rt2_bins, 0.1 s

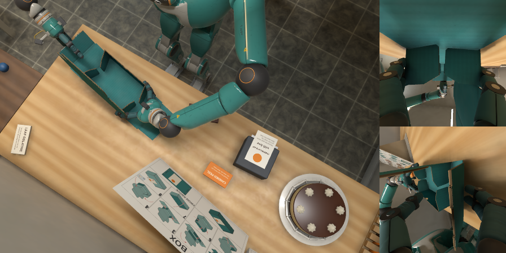R 464 -161 81, 12 80 -59, -14 -57 -81, 81, tips 0 -48 146, 12 50 147, -12 50 146. L 485 96 43, -11 -84 -53, 99 -15 3, 126, tips 0 77 144, 12 -75 146, -12 -73 146. Base. Camera 636 466 1105, -17 -13 -98, -57 82 -1

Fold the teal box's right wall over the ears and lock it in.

0 131 130 122 133 132 126 84 128 128 128 128 127 128 128 128 128 128 128 128 128 128 128 13 128 128 128 128 128 128 128 128 128 128 128 128
